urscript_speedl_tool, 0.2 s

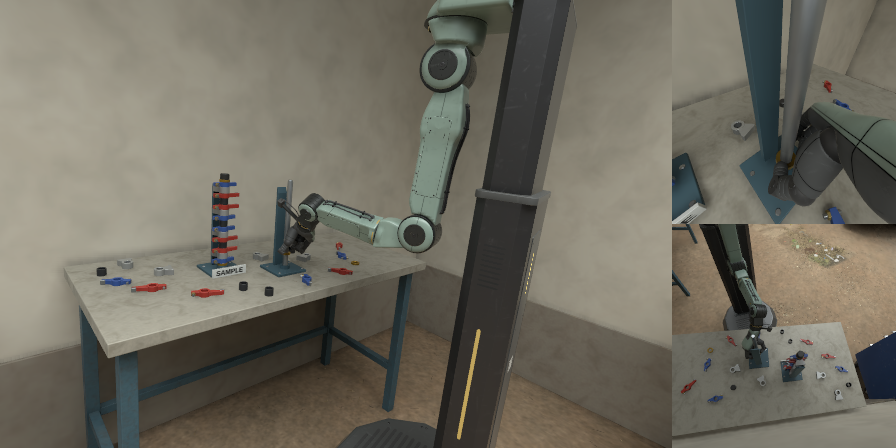R -146 401 1288, -49 87 8, 30 8 95, 15, tips 23 32 129, 23 78 131, 8 53 82, -13 50 73. Base. Camera 1205, 2 21 98, 100 -9 0

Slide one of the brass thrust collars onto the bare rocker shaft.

speedl(in_tool([-0.065, 0.009, 0.115, 0.00, 0.00, 0.00]), a=5)
rq_move(230)
set_thumb([0.000, 0.000, 0.000])
set_index([0.000, 0.000, 0.000])
set_middle([0.000, 0.000, 0.000])
set_ring([0.000, 0.000, 0.000])
set_base([0.000, 0.000, 0.00])
